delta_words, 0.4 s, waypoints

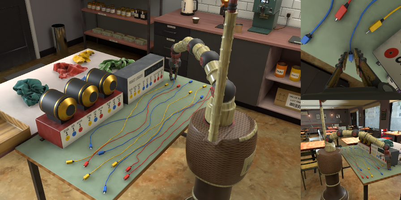R 207 1107 2228, -3 98 18, -99 0 -15, 24. Base. Camera 1135, 1 51 86, 100 -1 0

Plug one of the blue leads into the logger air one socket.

R down 4 cw 1 B500500500
